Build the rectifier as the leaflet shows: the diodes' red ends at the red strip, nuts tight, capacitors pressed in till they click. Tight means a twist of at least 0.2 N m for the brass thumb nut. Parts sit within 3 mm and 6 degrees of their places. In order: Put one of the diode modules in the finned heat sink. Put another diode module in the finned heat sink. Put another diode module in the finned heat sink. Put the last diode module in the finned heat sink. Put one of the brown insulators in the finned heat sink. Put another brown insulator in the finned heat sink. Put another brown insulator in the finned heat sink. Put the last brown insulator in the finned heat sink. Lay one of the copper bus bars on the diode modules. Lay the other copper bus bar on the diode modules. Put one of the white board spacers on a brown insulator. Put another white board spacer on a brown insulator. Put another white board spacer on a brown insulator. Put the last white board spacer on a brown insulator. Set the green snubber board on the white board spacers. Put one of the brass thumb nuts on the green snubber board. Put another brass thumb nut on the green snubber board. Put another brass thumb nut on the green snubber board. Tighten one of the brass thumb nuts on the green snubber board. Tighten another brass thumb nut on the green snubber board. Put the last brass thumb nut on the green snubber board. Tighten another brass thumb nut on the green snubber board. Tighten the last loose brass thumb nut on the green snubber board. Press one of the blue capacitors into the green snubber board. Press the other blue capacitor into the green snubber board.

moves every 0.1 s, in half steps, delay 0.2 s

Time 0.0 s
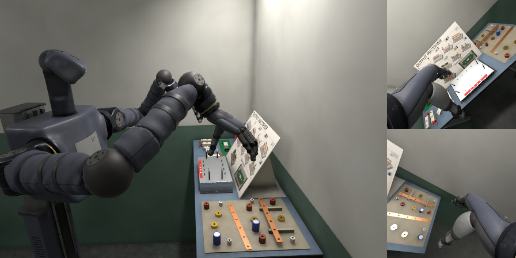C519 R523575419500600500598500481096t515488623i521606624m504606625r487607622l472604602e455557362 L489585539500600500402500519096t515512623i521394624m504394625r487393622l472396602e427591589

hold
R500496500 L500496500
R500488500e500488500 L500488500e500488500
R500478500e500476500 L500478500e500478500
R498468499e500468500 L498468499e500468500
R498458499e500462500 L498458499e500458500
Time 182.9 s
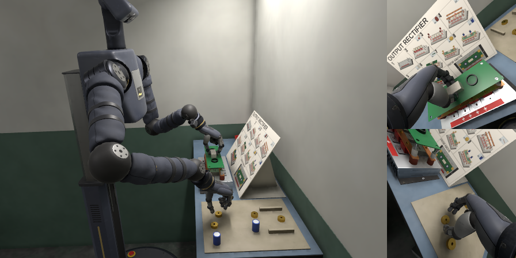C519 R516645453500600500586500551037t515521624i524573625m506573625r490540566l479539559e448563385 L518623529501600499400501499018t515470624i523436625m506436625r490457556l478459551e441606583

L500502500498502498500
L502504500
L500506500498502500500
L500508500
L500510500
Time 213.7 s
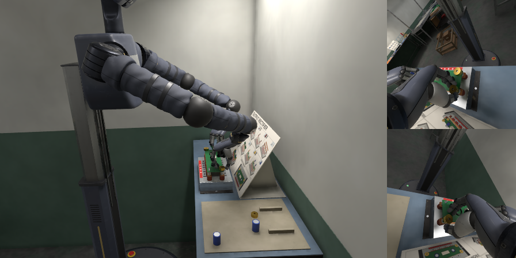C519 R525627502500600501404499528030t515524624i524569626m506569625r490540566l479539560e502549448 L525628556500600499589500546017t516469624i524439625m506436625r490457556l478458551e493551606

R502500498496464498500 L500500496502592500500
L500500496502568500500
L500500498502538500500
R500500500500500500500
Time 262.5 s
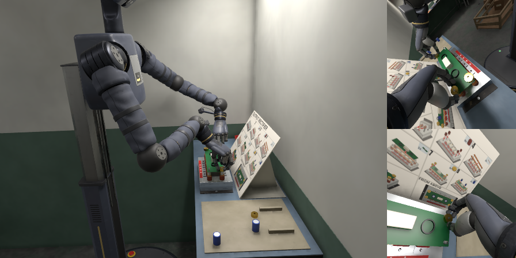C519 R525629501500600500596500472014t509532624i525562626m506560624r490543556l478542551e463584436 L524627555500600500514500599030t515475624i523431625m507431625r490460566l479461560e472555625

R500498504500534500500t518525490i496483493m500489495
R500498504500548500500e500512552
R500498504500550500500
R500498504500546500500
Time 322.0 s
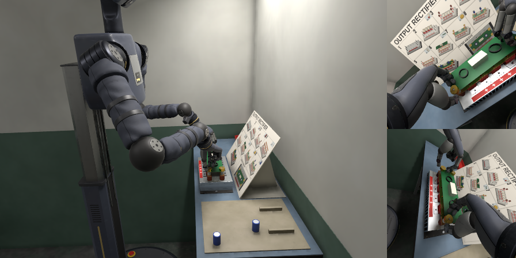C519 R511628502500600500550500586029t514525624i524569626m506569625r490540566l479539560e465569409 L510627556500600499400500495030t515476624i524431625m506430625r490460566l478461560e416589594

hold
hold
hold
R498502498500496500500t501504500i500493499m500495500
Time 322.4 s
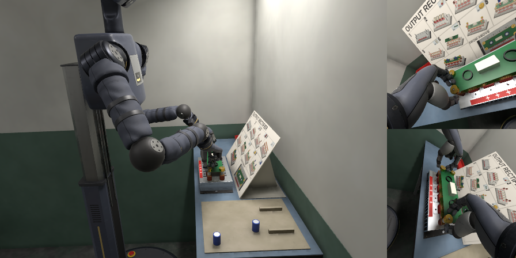C519 R511628502500600500550500586029t514525624i524569626m506569625r490540566l479539560e465569409 L510628556500600500402500481030t515476624i524431625m506430625r490460566l478461560e414590587

R500504496500492498500
R502504498500492498500t500504500m500495500
R500502500500492500500t500503500i499500500m500499500
R500500500500490502500t500499500m500499500
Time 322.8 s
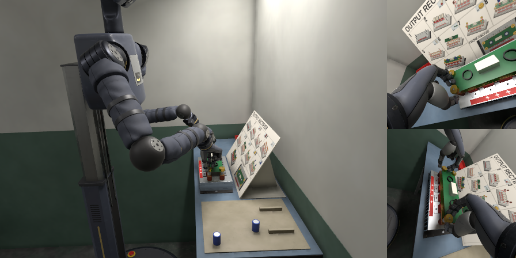C519 R511628502501600500547499588021t515528624i524564625m506565626r490540566l479539560e465569409 L510628556500600500402500482030t515476624i524431625m506430625r490460566l478461560e414590587

R500500498500490500500t501508498i499496499m500495498r500500499l500500499
R500502498500490500500t502518494i499491497m499491496r500500497l500500497
Rt502524491i498488496m499488494
R498500500498516500500i498488496r500500497l501500497
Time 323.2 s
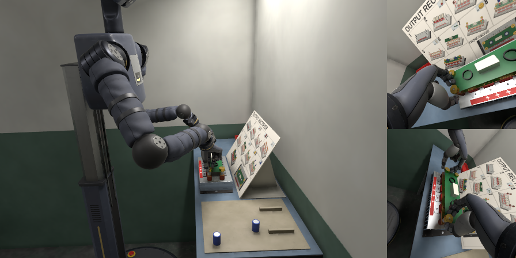C519 R511628502501600500541500591019t515530624i524563625m506564625r490540565l479539559e467567409 L510628556500600500402500482030t515476624i524431625m506430625r490460566l478461560e414590587

R498500502500540500500t501522492r500500497l501501497
R500500500500550500500i498488496m500488496
R500498500500546500500r500500497l500500498
R502500500500528500500l500500498
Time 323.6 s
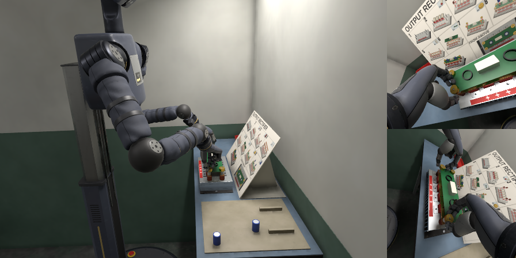C519 R511628502500600500556500583016t514531623i524562625m505563624r490540561l479540555e464570409 L510628556500600500402500482030t515476624i524431625m506430625r490460566l478461560e414590587

R502500498500510498500t505521493r500501497l500500498
hold
Rl500501498
R500500498500502500500
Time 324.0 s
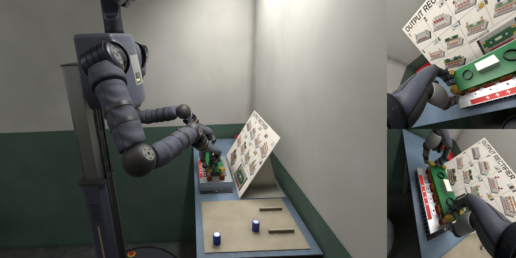C519 R511628502500600500570500572016t513531623i524562625m506563625r490540558l479540553e458575412 L510628556500600500402500482030t515476624i524431625m506430625r490460566l478461560e414590587

R500500500500512500500t504522492r499501499
R500500500500522500500
R500500500500526500500
R500500498498526500500r500502499l500501500e487516515
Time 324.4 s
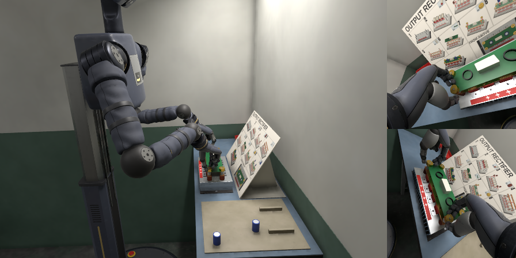C519 R511628502500600500574500567016t514531623i524562625m506563625r490541557l478541551e457576413 L510628556500600500402500482030t515476624i524431625m506430625r490460566l478461560e414590587

R500500498498516500500
hold
hold
R500500498500512500500
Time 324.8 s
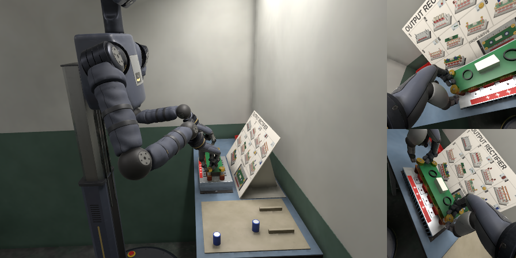C519 R511628502500600499583500556016t513531623i524562625m506563625r490543556l478542551e454579416 L510628556500600500402500482030t515476624i524431625m506430625r490460566l478461560e414590587

R500500498500524500500
R500500498500528500500t506521492m500488494
R500500498500526500500
R500500498500516500500
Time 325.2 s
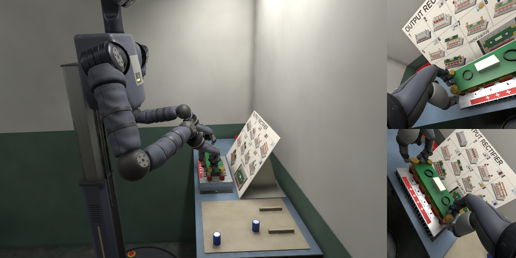C519 R511628502500600500590500544016t513532623i524562625m506563625r490543556l478542551e451582419 L510628556500600500402500482030t515476624i524431625m506430625r490460566l478461560e414590587

hold
hold
hold
R500500498500512500500t507521492i498488496
R500500498500524500500
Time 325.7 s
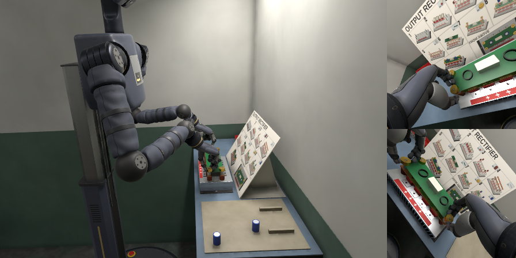C519 R511628502500600500593500537016t513532623i524562625m506564625r490543556l478542551e450583421 L510628556500600500402500482030t515476624i524431625m506430625r490460566l478461560e414590587

R500500498500528500500
R500500500500526500500
R500500500500516500500t508521493
hold
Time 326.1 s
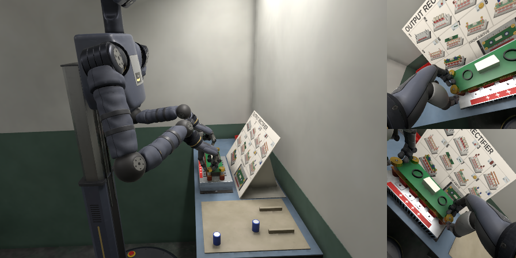C519 R511628502500600500597500524016t513532623i525562625m506564625r490543556l478542551e447586425 L510628556500600500402500482030t515476624i524431625m506430625r490460566l478461560e414590587

R500500498
hold
Rt510522492 Lt500497500i500503500m500504500
L500502500500496500500t500496500i500504500m500505500
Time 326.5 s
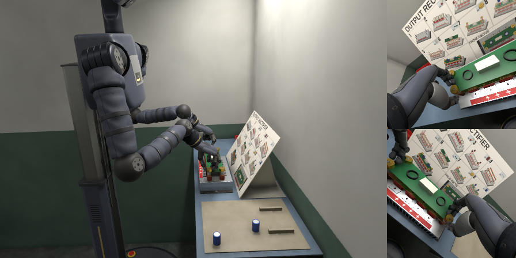C519 R511628502500600500598500518016t512531623i525561625m506563625r490543556l478542551e446587427 L510628556500600500402500482030t515476624i524431625m506430625r490460566l478461560e414590587

L500504500500492500500m500505500
L500504498500492500500t500497500i500504500m500505500
L500502498500492500500t500497500i500504500m500505500
L500500500500490500500t500500501i500504500m500502500e504502494
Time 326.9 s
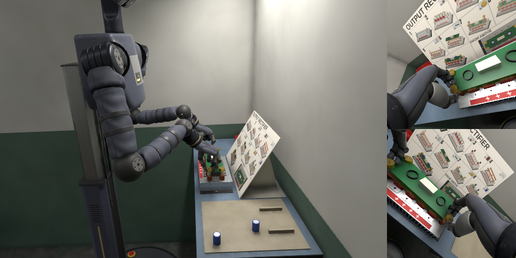C519 R511628502500600500598500518016t513531623i525561625m506563625r490543556l478542551e446587427 L510628556500600500402500478022t515472624i524435625m506436625r490460566l478461560e414591586

L500500500502490500500t501497499i499500500m500502499e506502502
L498500498502490500500t502491498i499502499m500504498r500500497l501500498
L498500498500498500500t502485495i499505498m500506497
R500500498500502500500 L500500500500538500500t502486496i499506498r500500497l501500497
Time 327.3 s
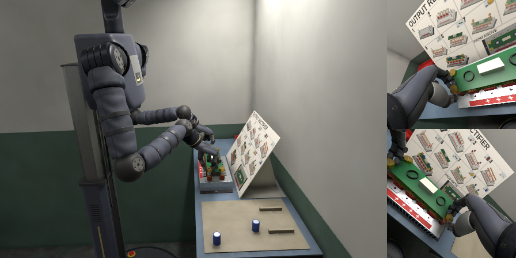C519 R511628502500600500598500518016t513531623i525561625m506563625r490543556l478542551e446587427 L510628556500600501404500471020t515472624i524436625m506437625r490460566l478461560e415591584

Rt510522492i497488496 L500500500500582500500t502486496i499508498m500508497r500500497
R500500500 L502498498498600500500r500500497l500500498e551444658
L500498498498604500500r500500497l500500498
L500498496498604500500r500500497l500500498
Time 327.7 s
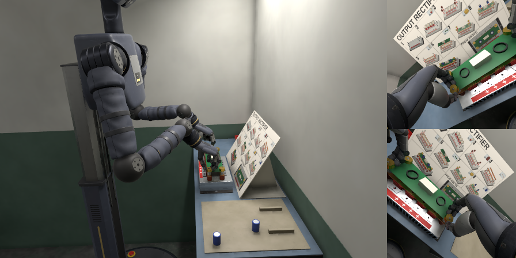C519 R511628502500600500598500518016t514531623i525562625m506563625r490543556l478542551e446587427 L510628556500600501402500520017t515470624i524437625m506438625r490460561l479460556e421584606

L500498498498602502500
L500498500498598502500r500499497l500499498e593426568
L498498502498594502500
Rt511522491m499488495 L498498502498594502500
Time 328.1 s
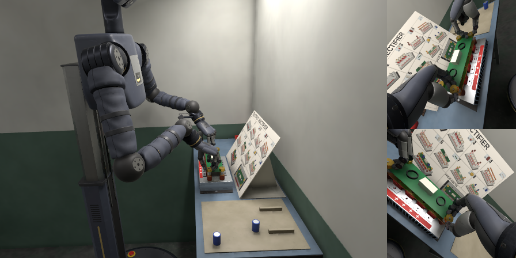C519 R511628502500600500598500518016t514531623i525561625m506563625r490543556l478542551e446587427 L511628556500600501437499578017t515470624i524437625m506438625r490460559l479460554e436570626

L500500502498596502500t500486496r500499499l500499498
L498500502498600500500
Rt510522492i496487495 L498500502500602500500
L498500502502604502500r499498499
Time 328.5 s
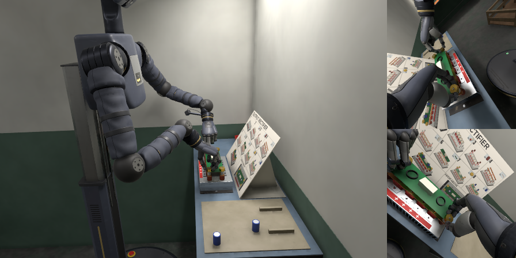C519 R511628502500600500598500518016t515532623i525562625m505562625r490543556l478542551e446587427 L511628556501600500514500599017t515469624i524436625m506438625r490459557l478459551e457563627

L498500500502604502500
L498500500502604502500
Rt508522492m501490496 L498498500502604502500e573490443
L500498500502590502500
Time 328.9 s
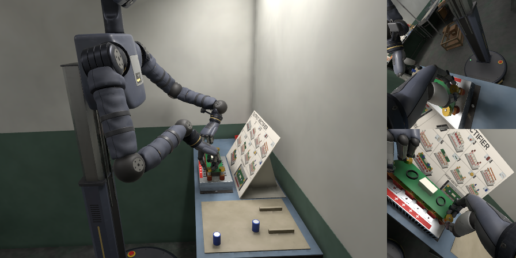C519 R511628502500600500598500518016t516531623i523562625m505562625r490543556l478542551e446587427 L511628556501600499574500567017t514469624i524436625m506437625r490457556l478458551e470564619

L500498500502568500500
L500498502500542500500
hold
hold
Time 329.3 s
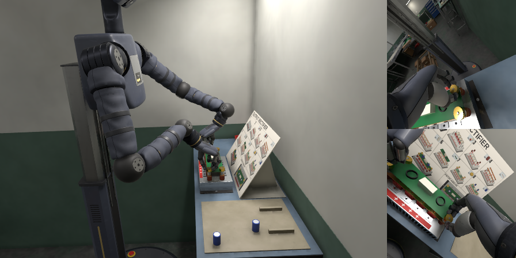C519 R511628502500600500598500518016t516531624i524563625m506562625r490543556l478542551e446587427 L511628556500600500599500513017t514469624i524436625m506438625r490457556l478458551e482562609

R498500500500512500500
R498500502500524500500
R498500502500528500500
R498500502500528500500e495510528 Lt503486496
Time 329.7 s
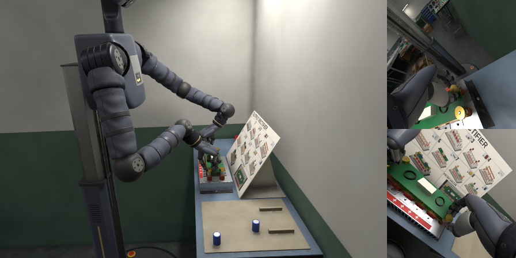C519 R511628502500600500599500512017t515531623i523563625m506563625r490543556l478542551e446587428 L511628556499600499600501509017t514469624i524436625m506438625r490457556l478458551e483562607

R498500502500518500500
hold
hold
R500500502498512500500
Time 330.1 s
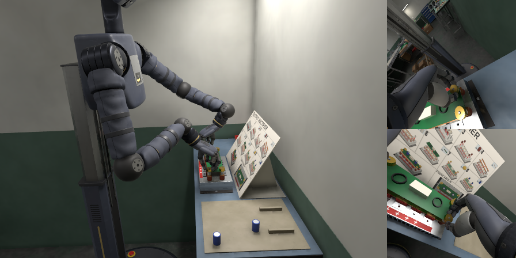C519 R511628501500600500600500496016t514531623i523563625m507563625r490543556l478542551e444589433 L511628556499600499600501509017t515469624i524436625m506438625r490457556l478458551e483562607

R500500502498524500500
R498500504500528500500
R498500502500526500500
R498500502500516500500
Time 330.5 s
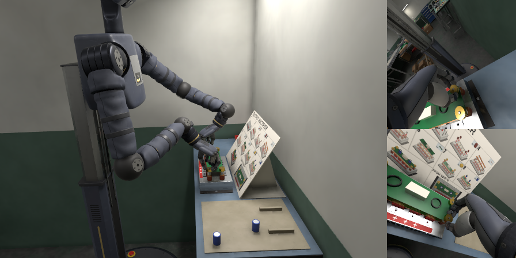C519 R511628502500600500599500483016t513531623i523563625m507563625r490543556l478542551e443591438 L511628556500600499600501509017t515469624i524436625m506438625r490457556l478458551e483562607

hold
hold
R498500502500514500500
R498500502500526500500
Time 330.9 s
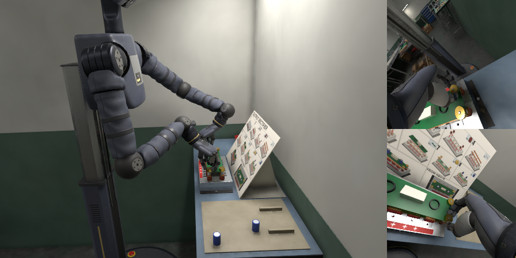C519 R511628502500600500597500476016t513531623i523563625m507563625r490543556l478542551e442592440 L511628556499600499600501509017t515469624i524436625m506438625r490457556l478458551e483562607

R498500502500528500500t513522492
R498500502500526500500
R498500502500518500500
hold
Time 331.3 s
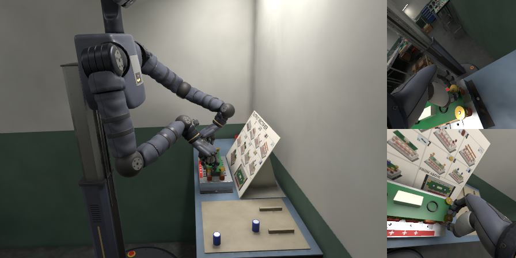C519 R511628502500600500591501459016t512531623i523563625m507563625r490543556l478542551e441593447 L511628556499600499600501509017t515469624i524436625m506438625r490457556l478458551e483562607

hold
R500500502498514500500
R500500502498524500500
R498500502500528500500
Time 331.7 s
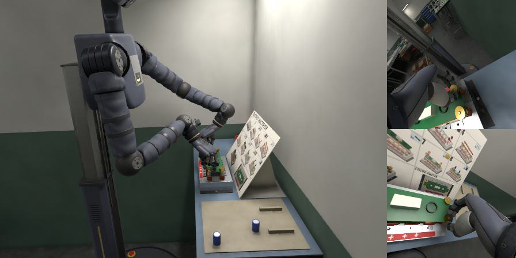C519 R511628501499600500589501455016t512531623i523563625m507563625r490543556l478542551e441593448 L511628556499600500600501509017t515469624i524436625m506438625r490457556l478458551e483562607

R498500502500528498500t515522492m498488495
R500502504500518500500e503500518
R498504502t510518493m499489495
Rt497515495i500492498m501491496
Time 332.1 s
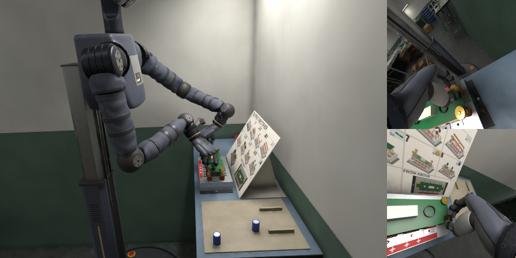C519 R511627502500600500579500439009t520537622i522560624m505562625r490543556l478542551e440593454 L511628556500600499600500509017t515469624i524437625m506438625r490457556l478458551e483562607

Rt497516494
Lt502490497i499506498m500506498
R498508504500496500500t496510496i499497498m500494497r500499502l500500501 L500498502500494500500t501496499i500502499m500502499
R498508504500484500500t495497500i500504500m500502499r500497506l501499503 L500498502500484500500t500501500i500499500m500499500
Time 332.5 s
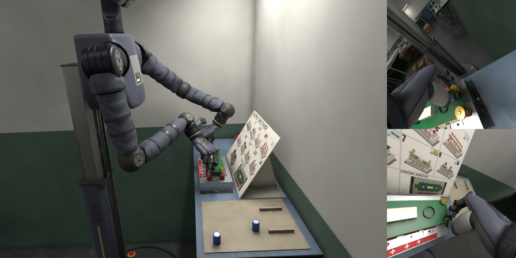C519 R511627502500600500578500438009t521537622i523559624m506562625r490543556l478542551e441593455 L511628556500600500600500509017t515470624i524437625m506438625r490457556l478458551e483562607

R498506502498450502500t494489502i500510501m500507501r500498508l501497506 L498496502500448500500t500502500i500498500m500498500
R500504502498414502500t494486502i501510501m500508501r500499507l501498506e515486399 L498494502500410500500t501503500i500496500m500497500
R498502498500398500500t494485503i500507501 L500496502500392500500t501503500i500495500m500496500
R498500496502396500500t497492501m500502500r500500502l500500502 L500498498500388498500i500497500
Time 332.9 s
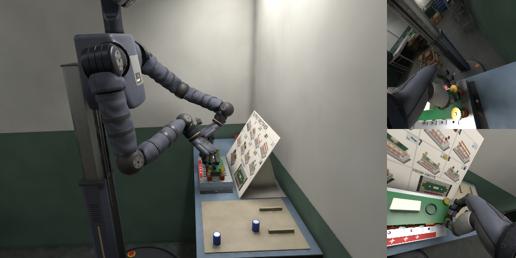C519 R511628502500600499595500469024t516529624i524567625m506568625r490541564l479539557e442592444 L511628556500600500590500545023t514472624i524434625m506434626r490457556l478458551e477563613

R498498496502396500500t500499500i500500501l500500502e547450384 L500498498500388498500m500499499
R500498498502396500500t501502500i500499500 L500498498498388500500m500498499r500501502l500501501
R500498500502398500500 L502500500498390500500t500501500m500499500r500502504l500501504
R502498500502402500500 L500498500498392498500r501503505l500501503
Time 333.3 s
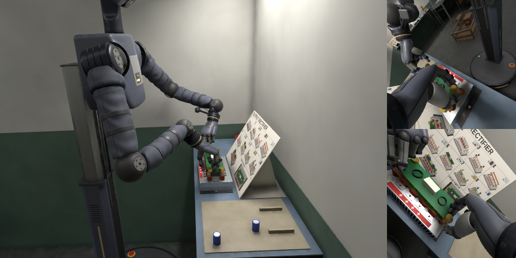C519 R511628502500600499589501545032t514523624i524570626m506570625r490541566l479539560e452582419 L510628556500600501527499596029t515475624i524431625m506431625r490457556l478459551e460563626

R502498498502420500500 L498496496498394498500r500501506l501501505e411514516
R502496496502438500500 L498496492496396498500l501500503e387558473
R500496496502462500500 L498498494498394498500r500500504l500499503e381580439
L498498498500392498500l500500502
